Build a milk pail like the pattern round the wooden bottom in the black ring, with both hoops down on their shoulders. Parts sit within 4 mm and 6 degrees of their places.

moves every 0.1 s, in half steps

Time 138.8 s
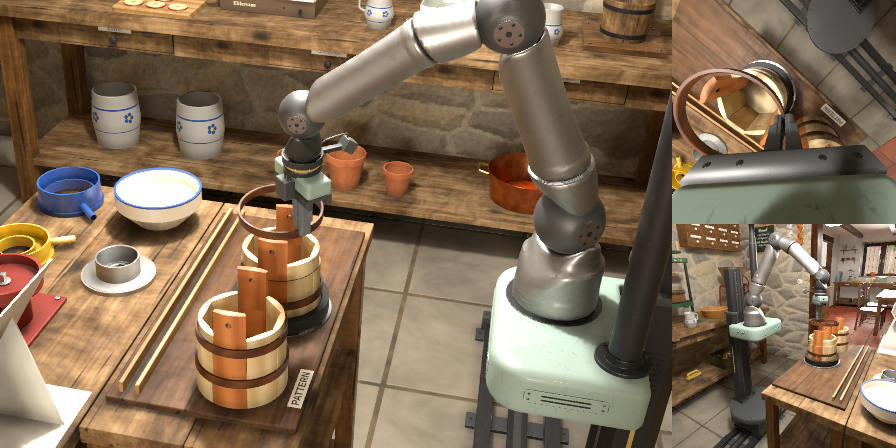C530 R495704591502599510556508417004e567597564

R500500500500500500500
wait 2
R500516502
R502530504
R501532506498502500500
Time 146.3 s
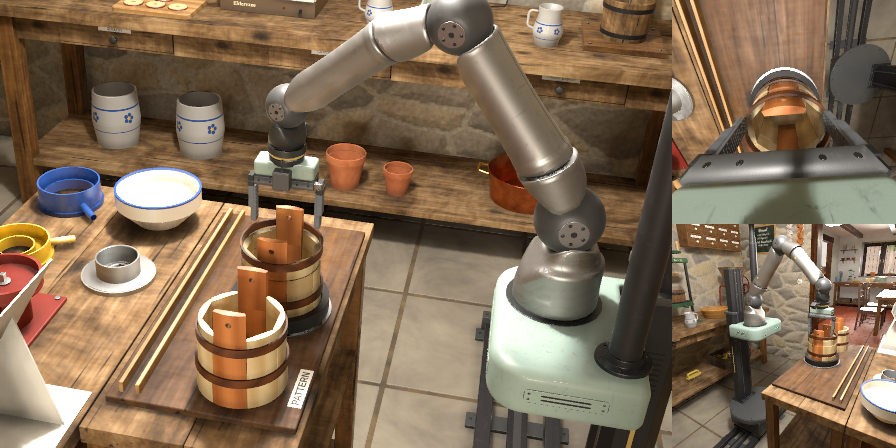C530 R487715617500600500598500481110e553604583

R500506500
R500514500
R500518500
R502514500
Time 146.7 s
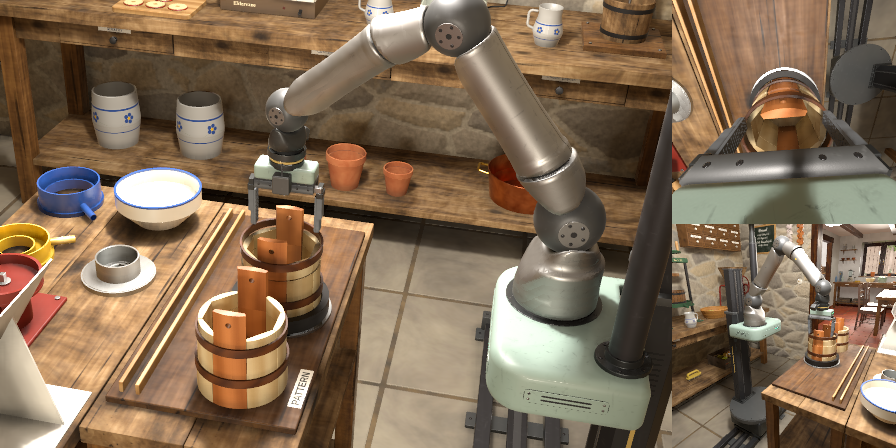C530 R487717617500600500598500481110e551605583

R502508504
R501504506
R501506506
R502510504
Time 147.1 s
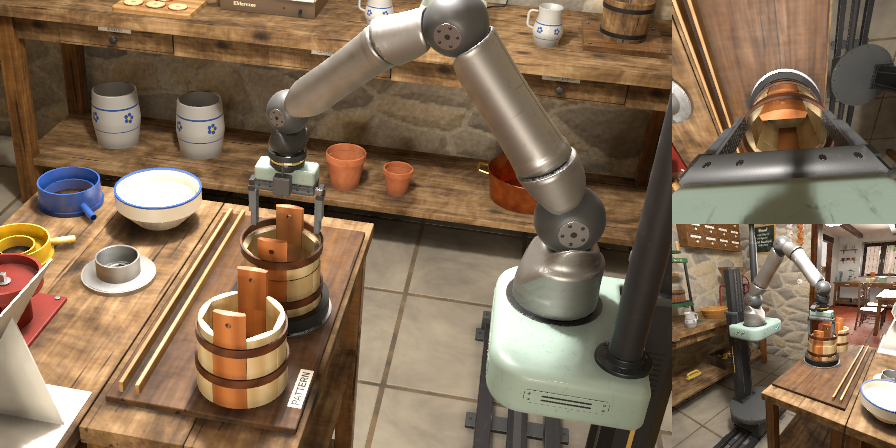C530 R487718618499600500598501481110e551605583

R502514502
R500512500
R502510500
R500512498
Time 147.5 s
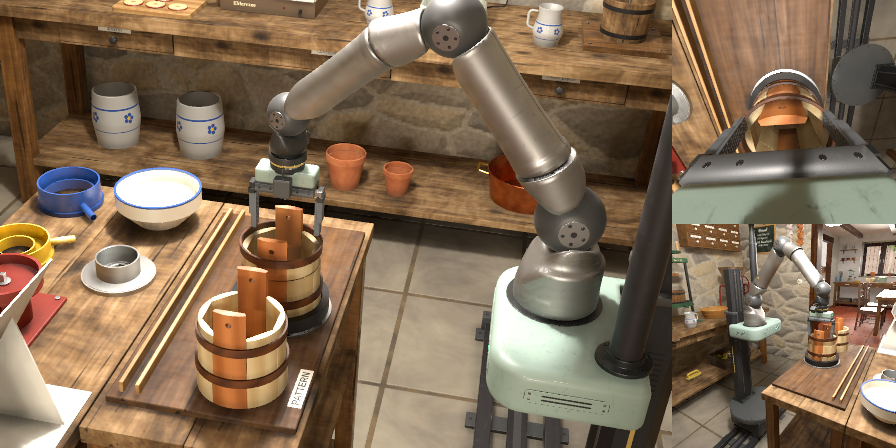C530 R487719618499600500598501481110e550606584

R500516498
R500518496
R501514490
hold
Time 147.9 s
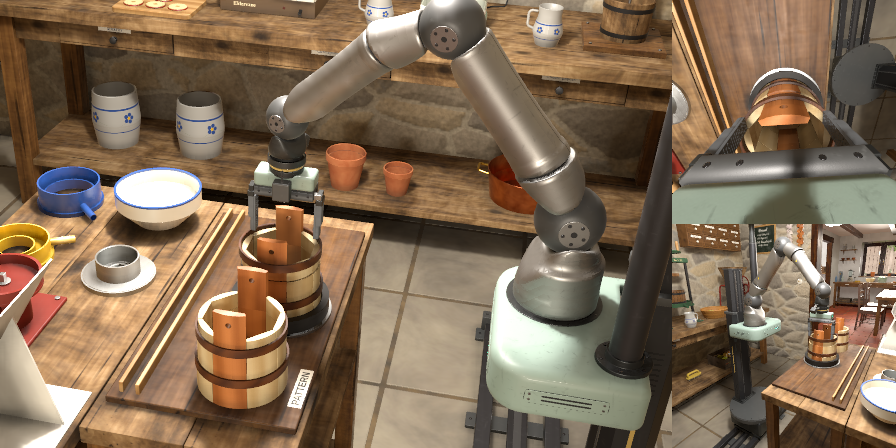C530 R486720617499600500598501481110e550606583

hold
R502516500
R502520500
hold
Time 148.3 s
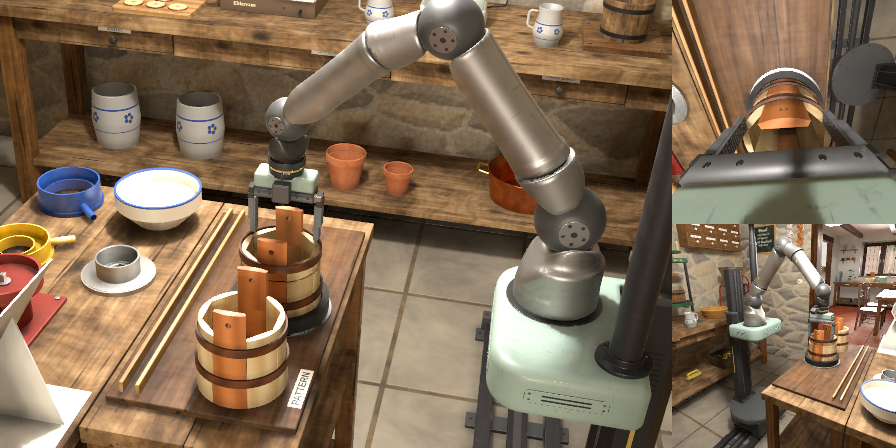C530 R487721617500600500598500481110e549607584

R502508496
R501492492
R499478488
R496476478
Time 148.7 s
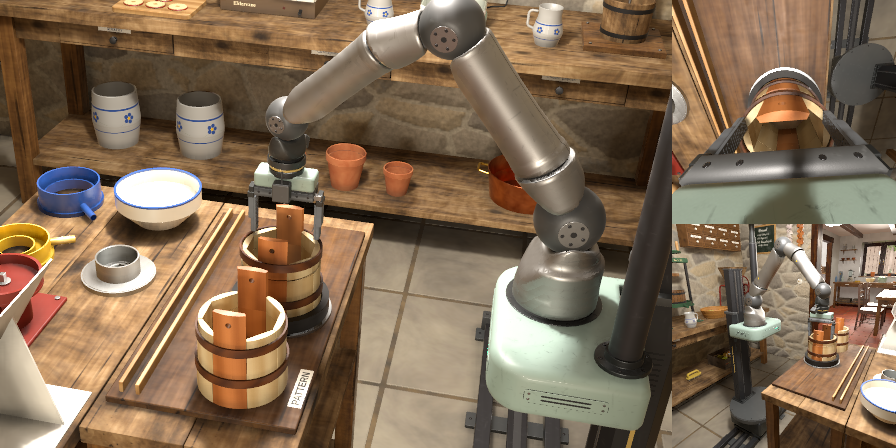C530 R487719616500600500598500481110e550606583

R493482461
R487490441
R486496430
R489498441
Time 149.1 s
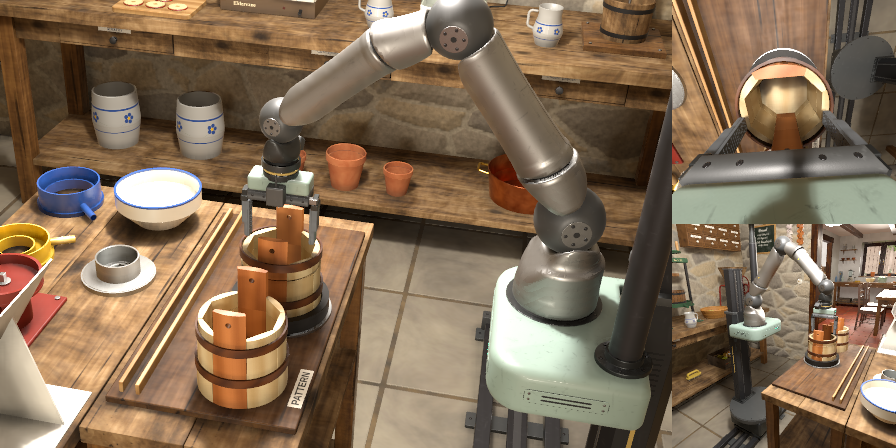C530 R484717604500600500598500481110e552604578

R492498459
R496500480
hold
hold
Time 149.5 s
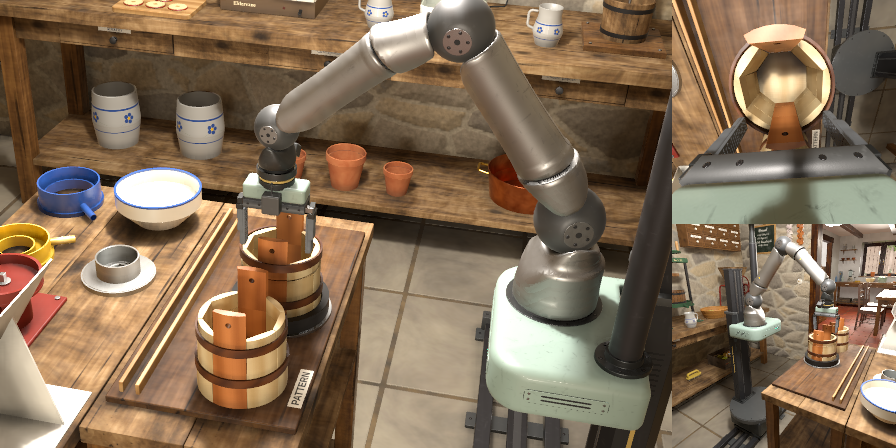C530 R483717599500600500598500481110e552604575

hold
R498510500
R498520500
R500524502
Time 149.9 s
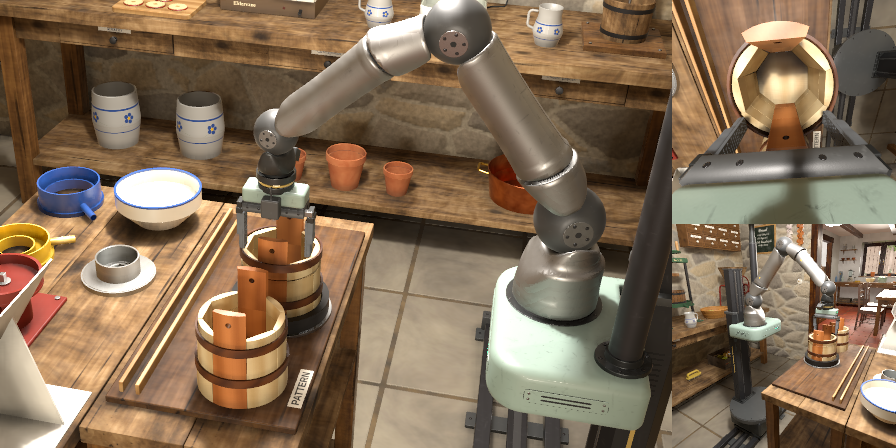C530 R483719599500600500598500481110e551605575

R500522502
R500518500
R500518500
R502516500
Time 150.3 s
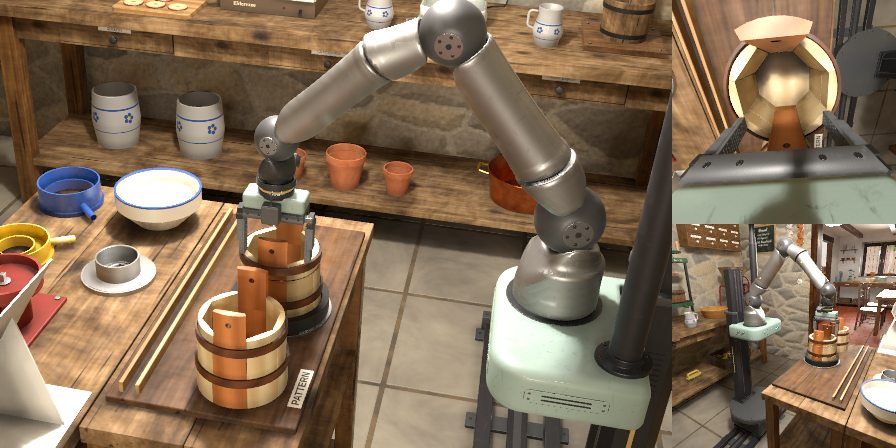C530 R483722599500600500598500481110e549606576

R502508500
R504498500
R507486507
R516482520
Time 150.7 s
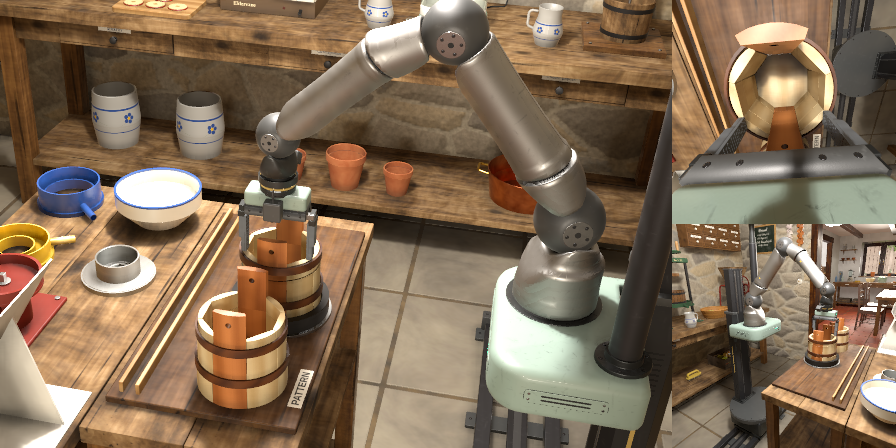C530 R484720600500600500598500481110e550606576

R525488532
R527496535
R520498526
R511500513
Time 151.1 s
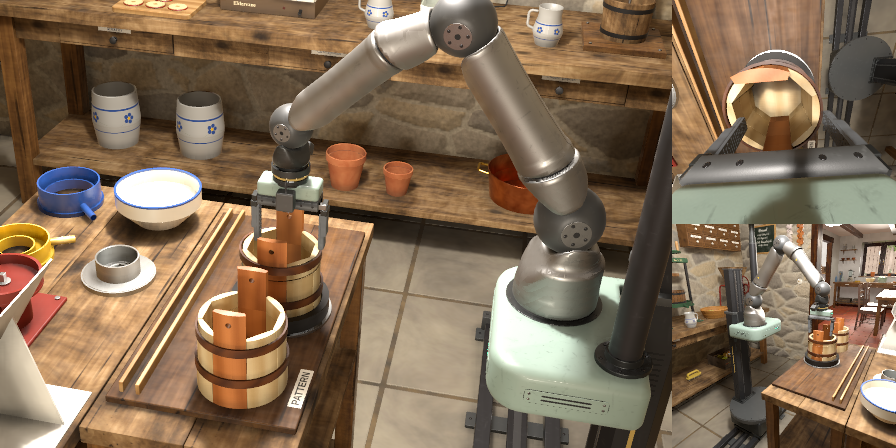C530 R489719607500600500598500481110e553604579

R504500504
hold
hold
R500504500500504500500
R502508500500510500500
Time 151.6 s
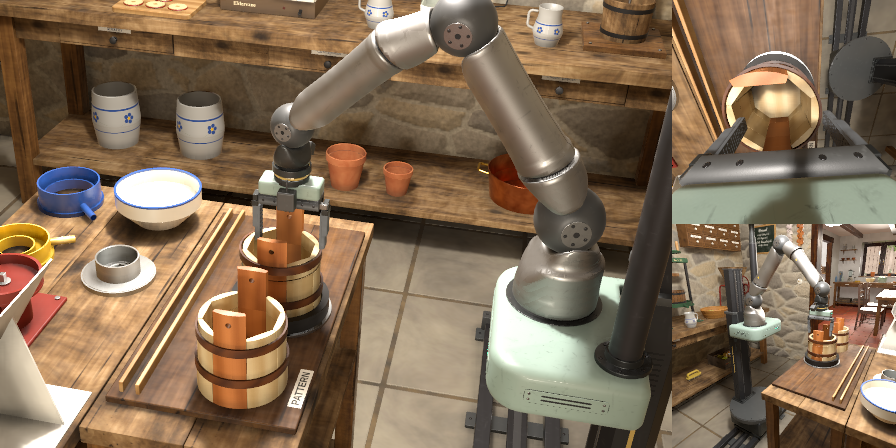C530 R489720607500600500598500480110e553604579

R502510498500510500500
R500512498500506500500
R500520500
R500526500
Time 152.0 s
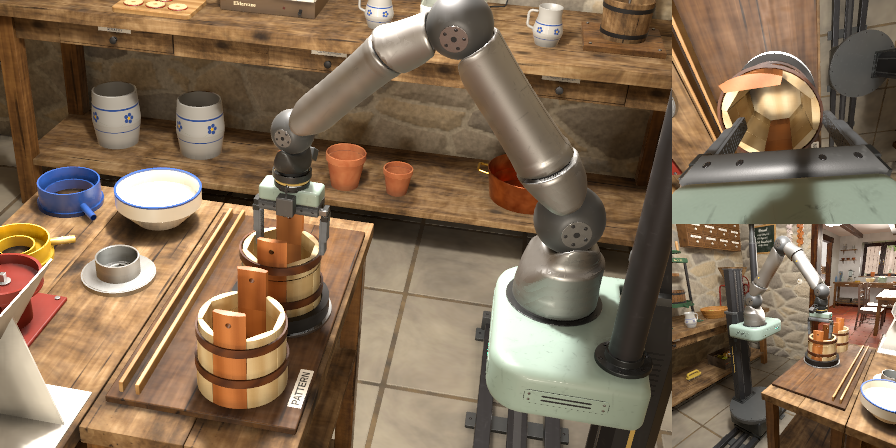C530 R490723607500600500597500475110e552605579

R500528500
R498530500
R500520500
R500510500
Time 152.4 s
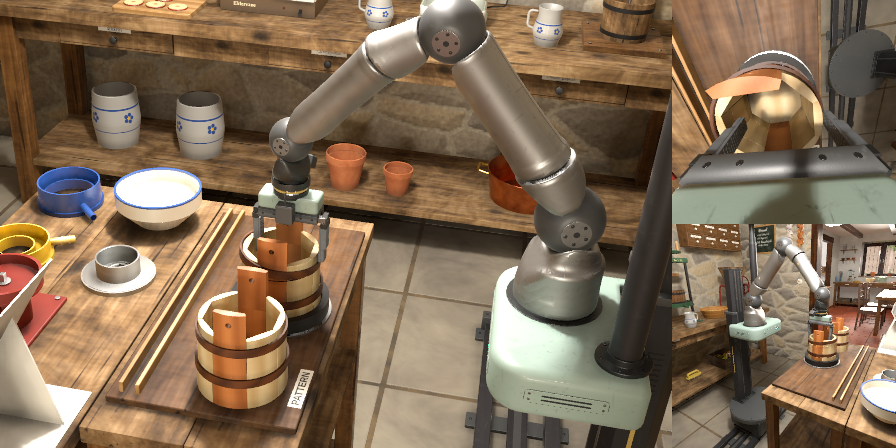C530 R490726607501600499597498475110e549606579

R500496500
R500478500
R498460500
R492454501502498502500
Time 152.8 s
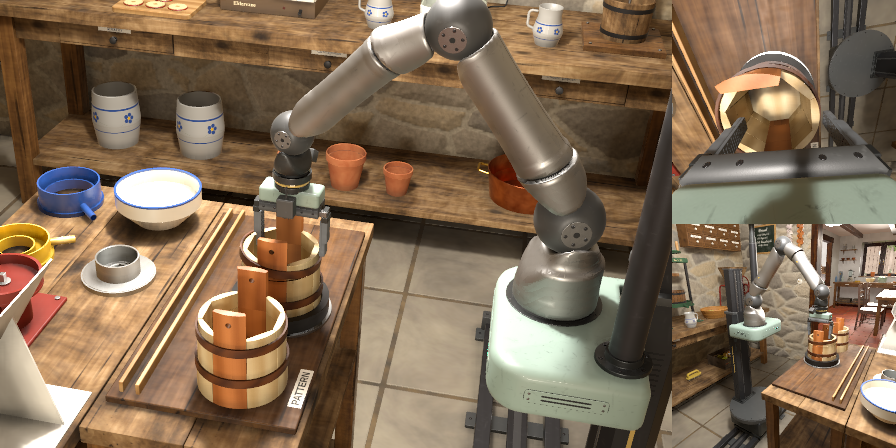C530 R490721607500600500597500475110e552604578

R473472506500490500500
R459490508500484500500
R459500508500484500500
R469500505500488500500
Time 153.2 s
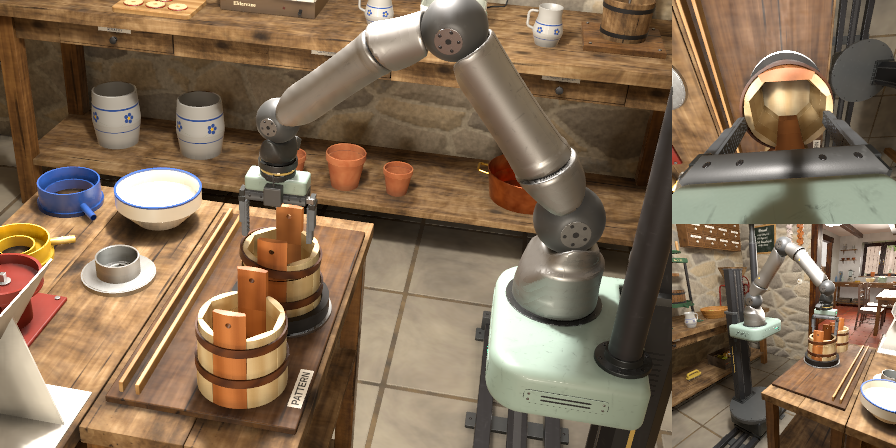C530 R482718608500600500599500484110e550606579

R484500505500494500500
R494500501500498502500
hold
R500500500
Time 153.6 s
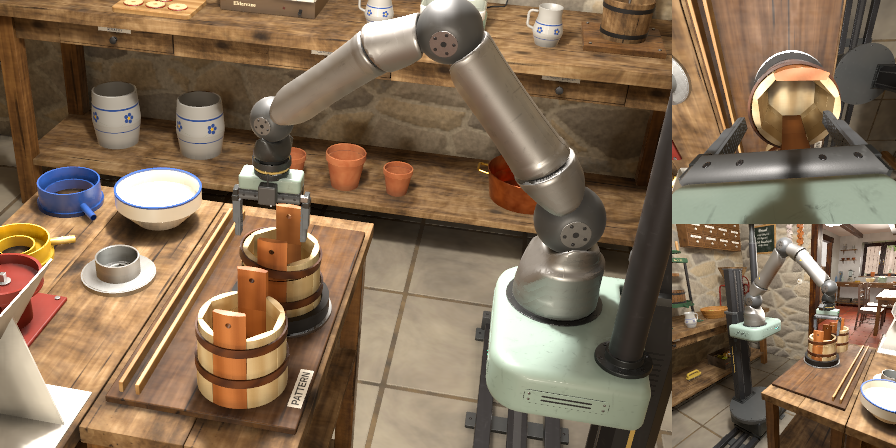C530 R480717609500600500599500487110e549607580

R500502500500498500500
R500506500500494500500
R500510498500490500500
R500514498500488500500
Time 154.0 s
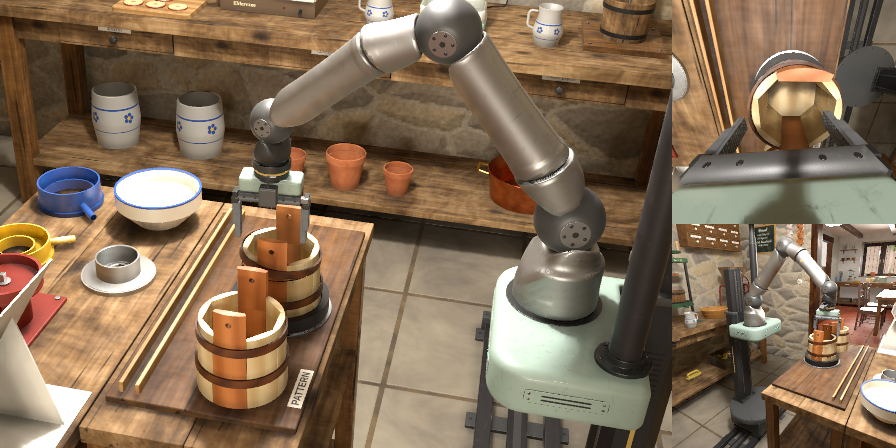C530 R480719608500600500600500492110e548607580

R500516498500490500500
R500522500
R500530500
R502532500
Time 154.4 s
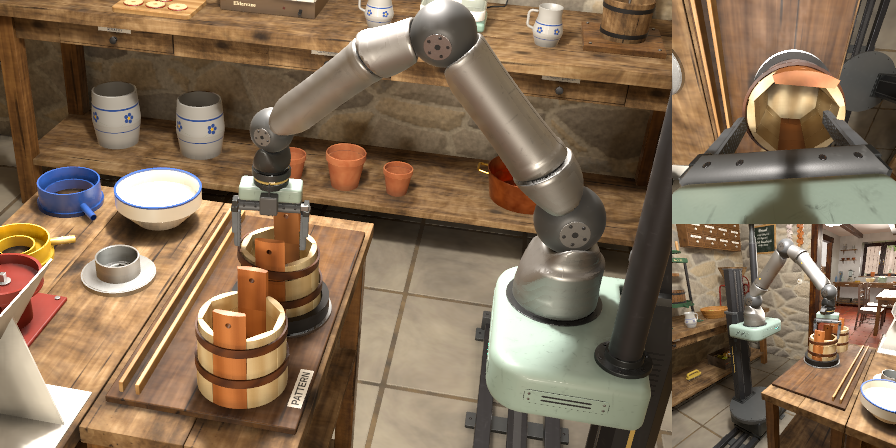C530 R480723608499600500600501496110e546609581

R504532500500500498500
R504520498
R504510498
R502494498
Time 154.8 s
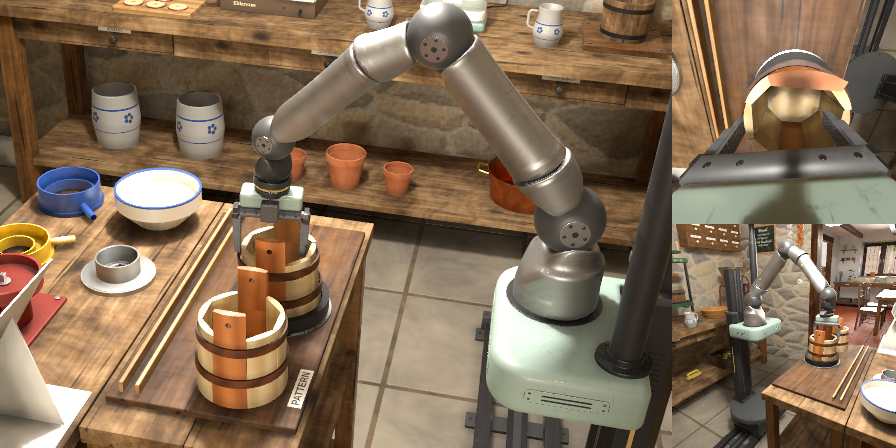C530 R480726609498600500600502496110e545610581

R502476498
R502464498500502496500
R508466499500508498500
R516482497500516500500
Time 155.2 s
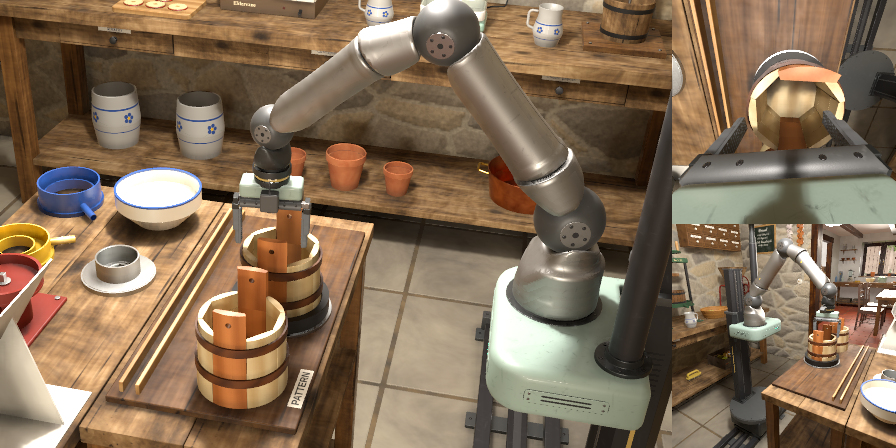C530 R481720608500600500600500494110e548607580

R524494496500524500500
R529500493500528498500
R531500493500530500500
R524500496500524500500
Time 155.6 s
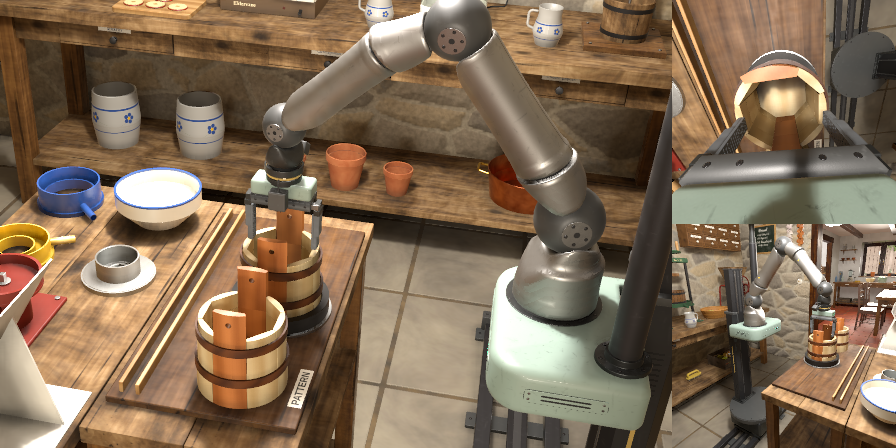C530 R487719607500600500596500473110e552604578

R516500497500516500500
R508500499500508500500
hold
hold
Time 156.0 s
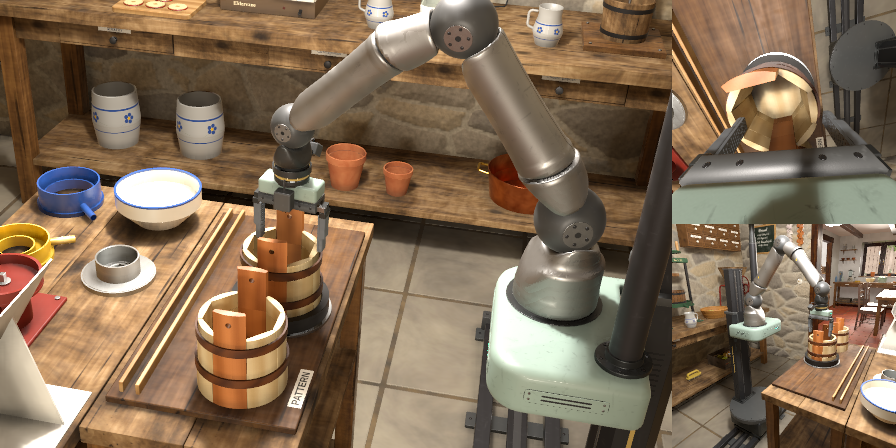C530 R489719607500600500594500466110e553604577

hold
R484500505500494500500
R465502509500490500500
R459504512500488500500
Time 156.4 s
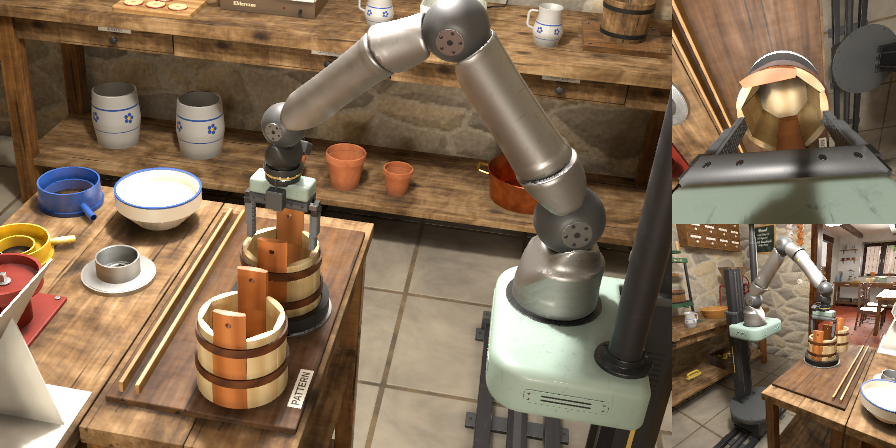C530 R484720608500600500596500471110e551605578

R463508511500488500500
R477520508500492500500
R494534503
R500534500
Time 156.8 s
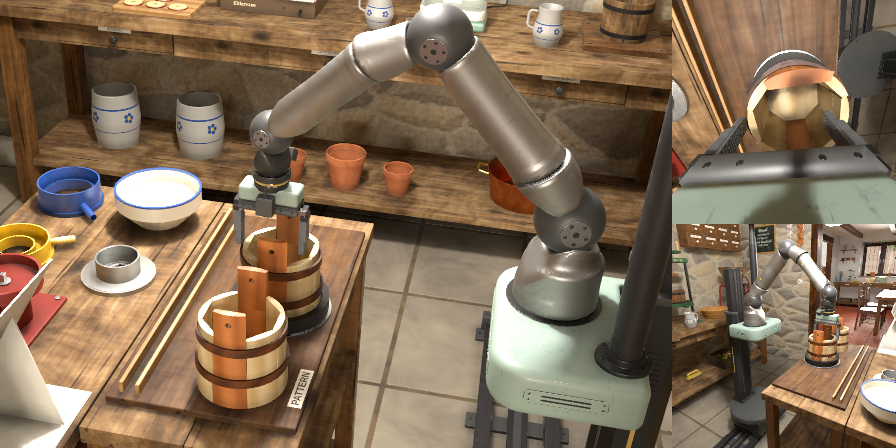C530 R480725609500600500597500476110e545610579

R502528498
R502516498
R504510498
R502498498
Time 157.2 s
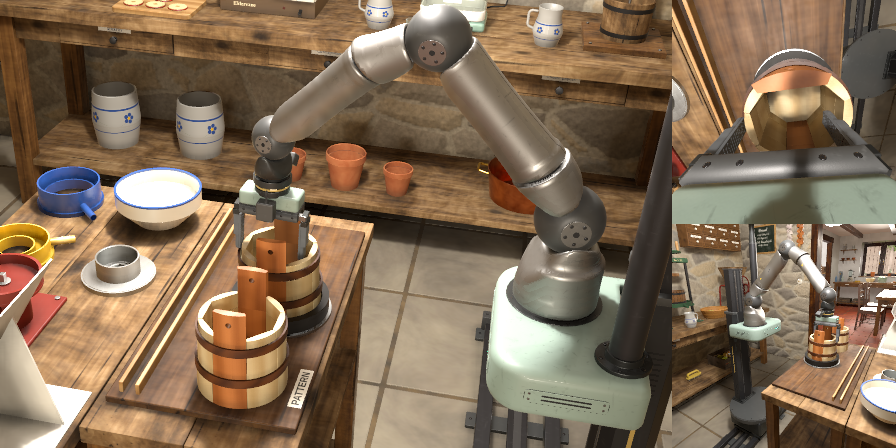C530 R480726609498600501597502476110e545610580

R504484500
R504468500
R508462499498496498500
R525476494498490498500
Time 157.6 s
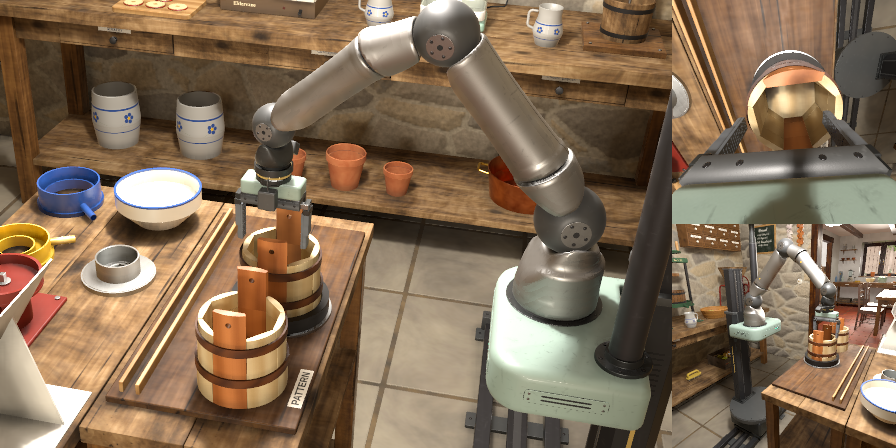C530 R482720609500600500598500478110e547608579

R539492491500486500500
R539498491500488500500
R529498495500490500500
R514500497
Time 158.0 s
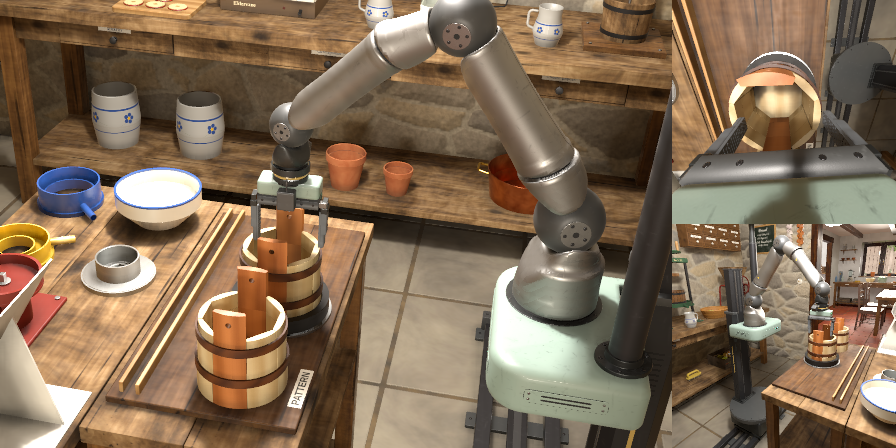C530 R489719608499600500599501486110e553604579

R506500499
hold
hold
R500484500
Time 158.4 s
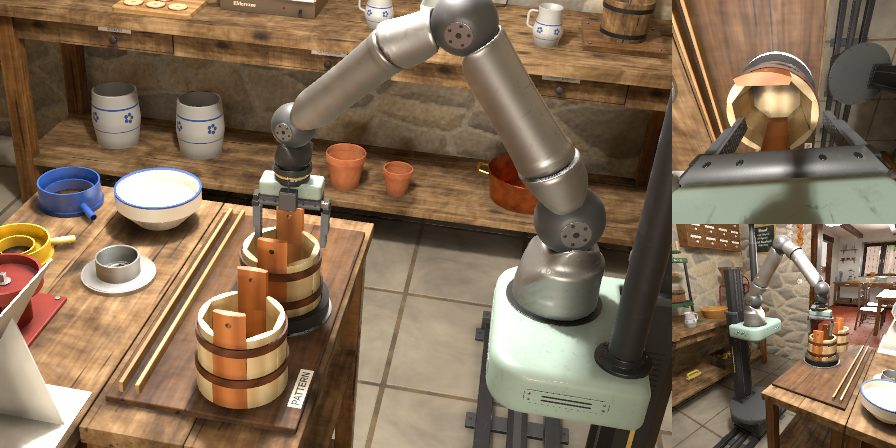C530 R490719607500600500599500486110e554603579

R500464500
R498440500502500502500
R498424500501500506500
R496424502503500516500
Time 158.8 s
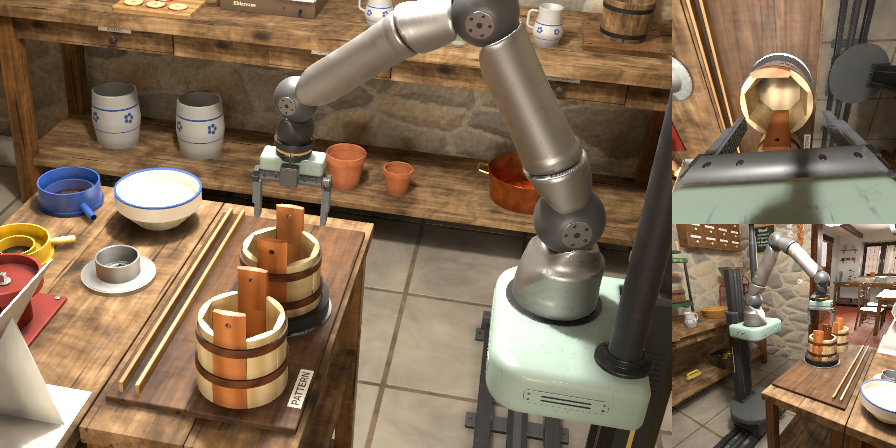C530 R489705607495600501599505486110e561599578

R494430503504500524500
R494438501505500529500
R494446501506500527500
R494458501504500520500
